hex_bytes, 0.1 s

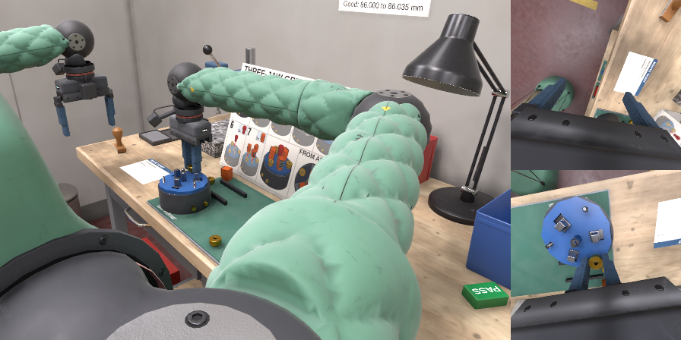R -155 423 955, 0 100 1, -68 -1 73, 24. L -418 339 1015, 0 100 1, 74 -1 67, 105. Camera 508, 0 41 91, 100 0 0

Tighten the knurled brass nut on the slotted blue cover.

7FD8048007FF7F9A9CFEF8008008008008008000BA
